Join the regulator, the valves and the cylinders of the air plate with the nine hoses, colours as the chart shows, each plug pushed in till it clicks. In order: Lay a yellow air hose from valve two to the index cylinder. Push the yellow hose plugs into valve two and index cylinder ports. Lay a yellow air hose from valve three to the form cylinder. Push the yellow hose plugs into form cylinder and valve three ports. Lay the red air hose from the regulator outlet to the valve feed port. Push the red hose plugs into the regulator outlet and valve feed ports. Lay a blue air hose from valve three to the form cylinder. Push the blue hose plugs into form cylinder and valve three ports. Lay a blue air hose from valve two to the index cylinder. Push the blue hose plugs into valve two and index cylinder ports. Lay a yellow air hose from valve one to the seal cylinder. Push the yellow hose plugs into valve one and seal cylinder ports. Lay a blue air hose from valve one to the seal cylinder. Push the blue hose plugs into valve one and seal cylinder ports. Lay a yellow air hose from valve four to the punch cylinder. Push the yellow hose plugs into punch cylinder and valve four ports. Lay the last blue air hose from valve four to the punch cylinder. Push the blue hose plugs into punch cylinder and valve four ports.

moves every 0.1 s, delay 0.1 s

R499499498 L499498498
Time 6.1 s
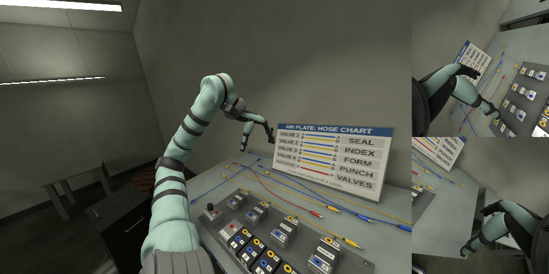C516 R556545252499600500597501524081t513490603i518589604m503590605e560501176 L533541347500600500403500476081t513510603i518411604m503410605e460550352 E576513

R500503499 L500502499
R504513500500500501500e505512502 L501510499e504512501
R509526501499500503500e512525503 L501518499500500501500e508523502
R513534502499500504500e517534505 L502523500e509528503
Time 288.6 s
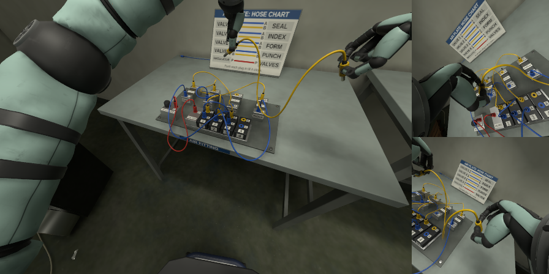C549 R565532316466591525532487594003t515527591i517548592m505538552e625531243 L516531349497600496486495401003t515473590i516452592m505463553e452517299 E509533

hold
hold
hold
hold
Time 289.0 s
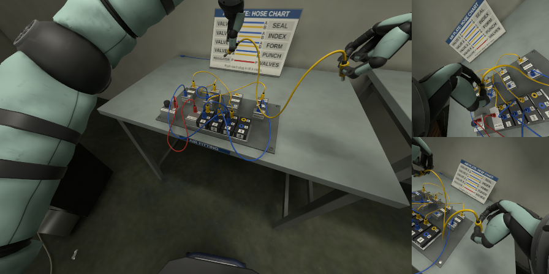C549 R565532315466591525532487594003t515527591i517548592m505538552e625531243 L516531349497600496486495401003t515473590i516452592m505463553e452517298 E509533

hold
hold
hold
R490502505501501504500 L501501504500500496500
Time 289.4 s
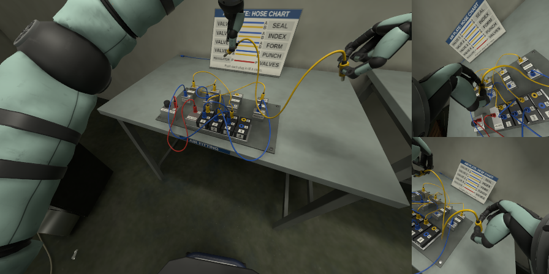C549 R565532316466591524532487594003t515527591i517548592m505538552e625531243 L516532349497600496486495401003t515473590i516452592m505463553e452517298 E509533

R481506512502503508500 L503504510500499491500t501495498i501507496
R473511518502504512500 L504507516500498487500
R467513522503505515500t502508496i500492495 L506508519500498484500
R465515524503505517500t502510495i501491494 L508509520500499482500t501494498
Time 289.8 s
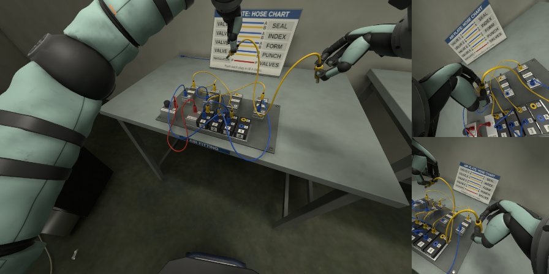C549 R556536322455585528538490592003t515527591i517548592m505538552e623534249 L519534355512599495487497401003t515473590i516452592m505463553e451520300 E509533

R464515524503505517500t502511495i502490494 L508510521500498481500t500492497i501508495
R463516524503506517500t502513494i502489493 L508511521500498481500t501491496i502509494
R463517524504506517500t502514493i499487491 L508511521500498482500t501489495i502510493
R468525522504505515500i498486491 L508510521500498482500t501488494i502512492
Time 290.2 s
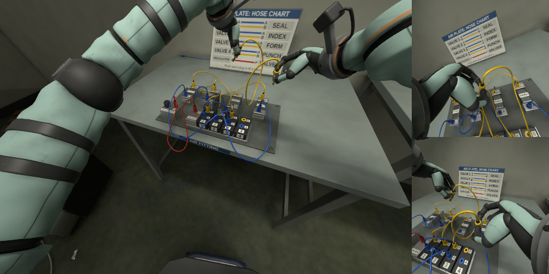C549 R540543333437569536547497588002t515528591i518548592m505538552e615543260 L524539364538592495489499401003t515473590i517452591m505463553e450529302 E509533

R474533517503504512500i502486491 L508510521500498481500t501487494i500513492
R484540509502503508500i503487492 L509511521500498481500t502487494
R494542503t501512494i503489493 L509513521500498482500
R499538499t500508496i501492496 L508521518500498484500i502513491
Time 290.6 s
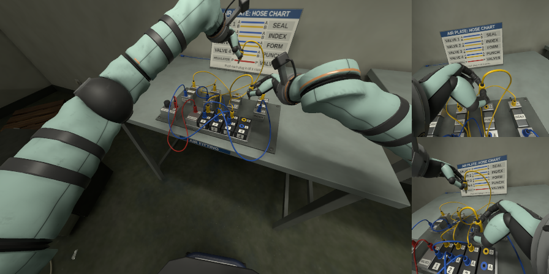C549 R530558340430558541552502585002t517528591i515548592m505538552e609557266 L529544374562578495492501400003t514473591i516452592m505463553e451537303 E509533

R499531498t500506497i501494497 L507532515500498486500
R499525499 L503539509500498491500
R499520499500500500500 L500542502501499496500
R499511499 L499538499t501491496i501510494
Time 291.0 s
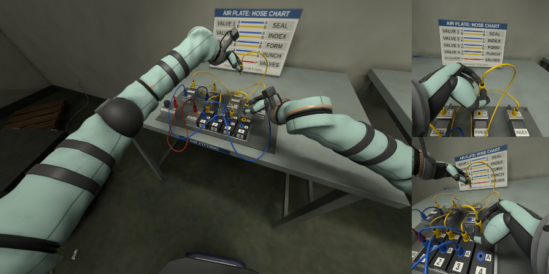C549 R530572340430558542552502585003t516527591i515548592m505538552e609567264 L532559380574567497494501400003t515473591i516452592m505463553e451549304 E509533

L499531498t501495498i500506496
L499524497
L499520497
L499511498
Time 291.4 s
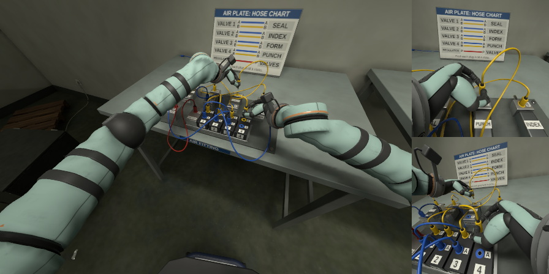C549 R530574340430557542552502585003t516527591i515548592m505538552e609570263 L532572380575566497494502400003t515473591i515452591m505463553e450558303 E509533

hold
hold
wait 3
Rt499507497
hold
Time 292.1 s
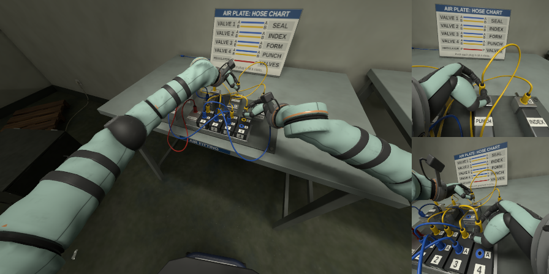C549 R530574340430557542552502585003t516527591i515548592m505538552e609570263 L532575381575566497494502400003t516473591i515452591m505463553e450560303 E509533

R500499498 L500498497
hold
R500499499
hold
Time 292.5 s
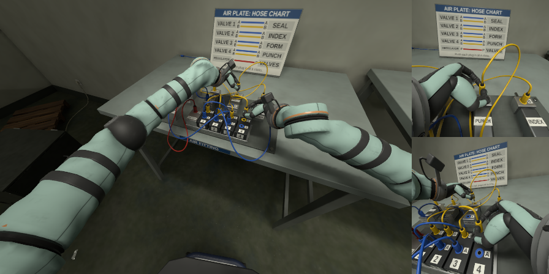C549 R530574340430557542552502585003t515528591i515548592m505538552e609570263 L533575380575567497494502400003t516473591i515452591m505463553e450560303 E509533

hold
R499501499504500498500 L498500498501500502500
R499503498508500497500 L498501498502500503500
R499503498506500498500 L499502498502500502500
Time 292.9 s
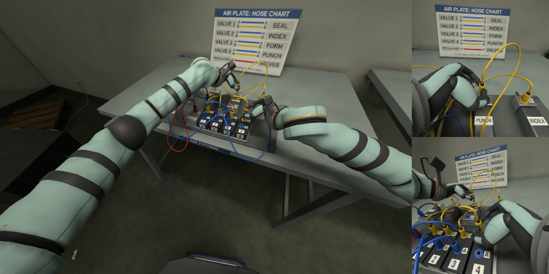C549 R531575340431557544552498585003t515528591i515548592m505538552e609571263 L532575380573568498494503400003t516473591i515452591m505463553e450560303 E509533

R500503499 L499503498
R499504499501500500500 L499504498
R499504499 L499504498
R499504499 L499504498
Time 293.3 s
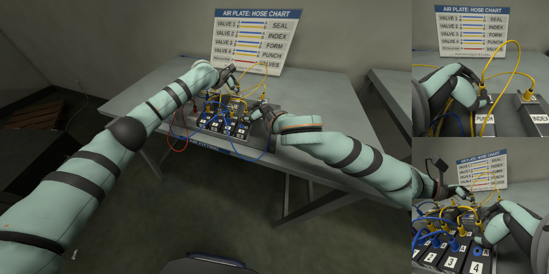C549 R530577340431556546552494585003t515528591i515548592m505538552e609574261 L532577380573569499494504400003t516473591i515452591m505463553e449560303 E509533

R500503499 L499504498
R500502499
Rt500508496i502492495 Lt499493497i501507497
Rt500510496i502490495 Lt499492496i501508496
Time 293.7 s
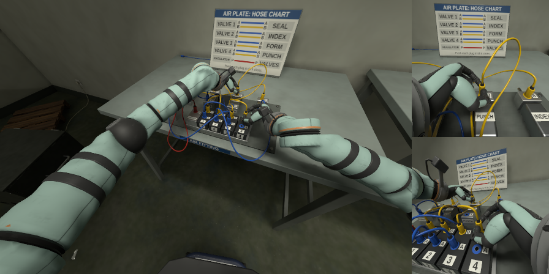C549 R531579340431556546552493585003t515528591i515548592m505538552e609575261 L532579381573569499494505400003t516473591i515452591m505463553e450562303 E509533

Rt500511495i502489494 Lt500491496i502509495
Rt501513494i502488493 Lt500489495i502511494
Rt501514493i502487492 Lt500488494i502512493
Ri503486491 Lt500487493i501513492
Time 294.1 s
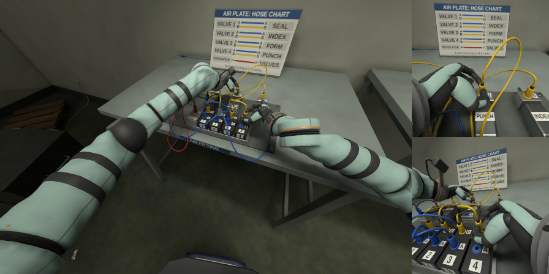C549 R531579341431556546552493585002t516528590i516548592m505538552e609575261 L532579381573569499494504400003t515473590i518452591m505463553e450562303 E509533

L499499499
Li500512492
R499503500 L499502499t502486493
R499505500 L499504499
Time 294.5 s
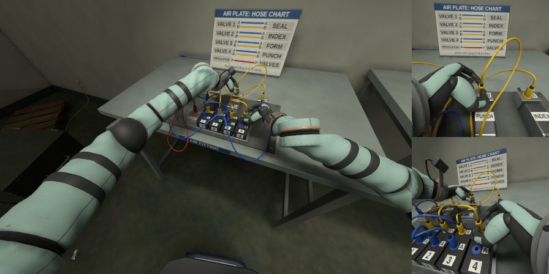C549 R531579341431556546552493585002t516528590i515548592m505538552e609575261 L532579381573569499494504400003t514473590i516452591m505463553e449562303 E509533

R499506500 L499506500
R499507500 L500507500500500501500
hold
hold
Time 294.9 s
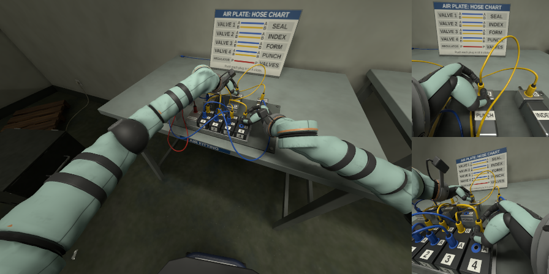C549 R531580341431556547552493585002t517528590i515548592m505538552e609576261 L533581381572569499494505400002t516472590i515452591m505463553e450562303 E509533

R499503500 L499502499t500488495
hold
hold
R499501499i503487492 L499500499t499491496i502510494
R499499499t499510495i502491494m500500502 L499498499t500497499i501504498
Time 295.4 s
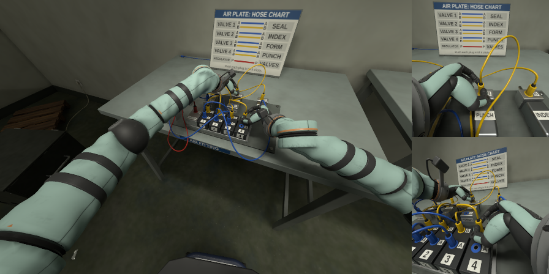C549 R531581341431556547552493585002t517528590i515548592m505538552e609576261 L533581381572569499494505400002t516472590i515452591m505463553e450562303 E509533

Rt498503498i500499498m500500505 Lt500501500i500499500
Rt498498500i500505500m500499509 Lt500501500
R499496499t497497501i499505501 L499495499t500502500i500498500
R499493500i500505501 L499492499t500502500i500498500
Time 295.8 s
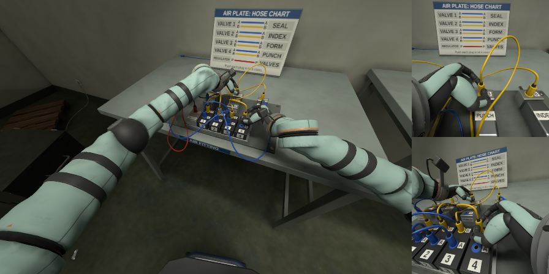C549 R531580341431556546552493585003t516528590i515550591m505537558e609576261 L532580381572569499494504400004t517474590i515451592m505463553e450562303 E509533

R500490500i499502500m500500502 L499490498e501493501
R500489499 L499490497e501493501
R499491498i500499500 L499491497t499500500i499498500m500500502
R499493498t501501500 L499493498t499499500m500500505
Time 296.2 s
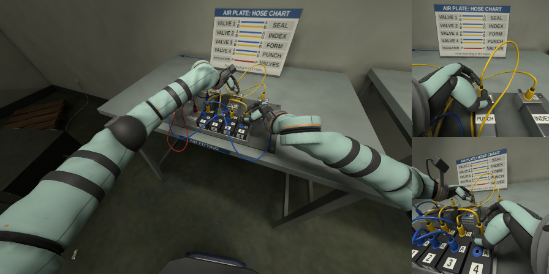C549 R531577341431556546552493585008t514525591i515554592m505536562e609574261 L532577381572569499494504400007t516476590i515449592m505463553e449560303 E509533

Lm500502506
Lt499499501m500501506
Lm500500505
L499498498
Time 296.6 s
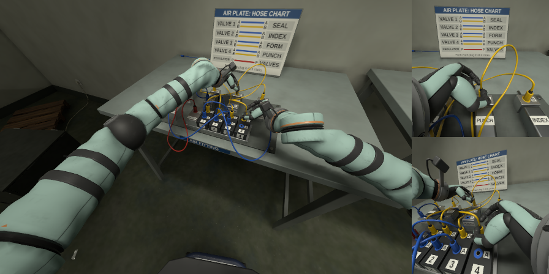C549 R531576341431556546552494585006t515526591i515553592m505536562e609573262 L532576381572569499494505400006t515475590i515447592m505464559e449559303 E509533

hold
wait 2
Rt500504500i501495500 Lt500496500i501505500
R500498498 L498499498
Ri501495500 Lt500496500i501505500
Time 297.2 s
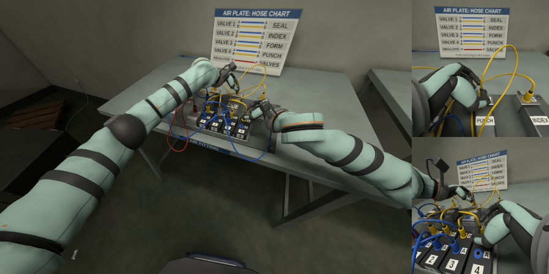C549 R531576341431556546552494585005t515527591i515552592m505536562e609573262 L532576381572569499494505400005t515474591i515448592m505463562e449559303 E509533

Rt500503500i500495500 Li500505500
Ri500495500 Lt499497500i500505500
Rt500503499i500495499 Lt499497500i500505500
Rt500500499i500499499 Lt500499499i501502499
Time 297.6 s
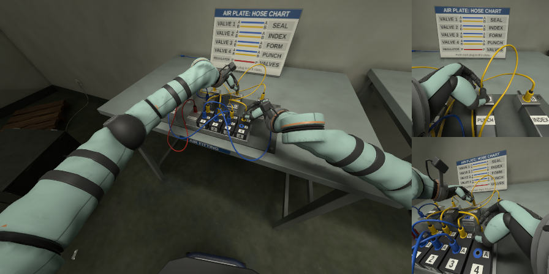C549 R531575340431556546552494585000t515530591i516546592m505536562e609573262 L532576381572569499494505400000t515470591i515454592m505463562e449559303 E509533

Rt500503498i501496498m500500499 Lt500495497i501506497m500500499
R499501499t500506497i501494497m500500497 L500501497t501492495i502508495m500500497
R499502499t501508496i502493496 L500502497t501491495i502509495
R499504499i501493496m500500497 L500504498m500500497
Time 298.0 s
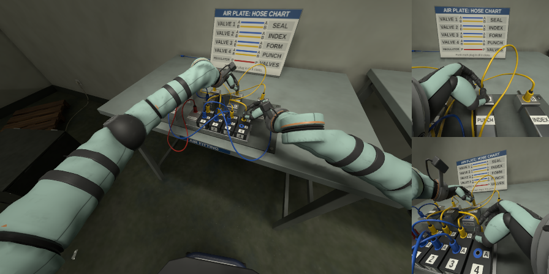C549 R531576340431556546552493585000t515530591i516545592m506536561e609574262 L532576381572569499494505400000t515470591i516455592m505463561e449559303 E509533

R499506501t500508496i501492496m500500497 L500505500m500500497
R499508502 L500507501
R500510502m500500497 L500510501
R500511503 L500511502m500500497
